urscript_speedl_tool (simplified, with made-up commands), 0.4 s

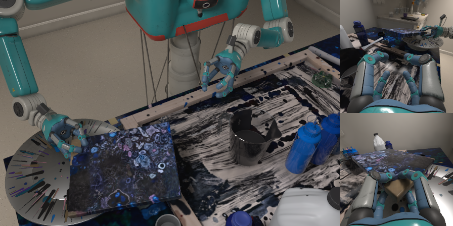R -223 679 522, 78 7 -62, -39 83 -40, 19, tips 0 -13 120, 15 0 121, 0 19 122, -19 0 122. L 118 641 711, -54 26 -80, -67 -72 21, 48, tips 0 31 123, 31 0 123, 0 -31 123, -30 0 123. Camera 799, 0 73 69, 100 0 0

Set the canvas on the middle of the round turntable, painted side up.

right: speedl(in_tool([0.052, 0.040, -0.061, -0.03, 0.04, 0.00]), a=5)
right: rq_move(247)
right: set_thumb([0.000, 0.000, 0.000])
right: set_index([0.000, 0.000, 0.000])
right: set_middle([0.000, 0.000, 0.000])
right: set_ring([0.000, 0.000, 0.000])
left: speedl(in_tool([0.007, -0.012, -0.032, 0.00, 0.00, 0.00]), a=5)
left: rq_move(157)
left: set_thumb([0.000, 0.000, 0.000])
left: set_index([0.000, 0.000, 0.000])
left: set_middle([0.000, 0.000, 0.000])
left: set_ring([0.000, 0.000, 0.000])
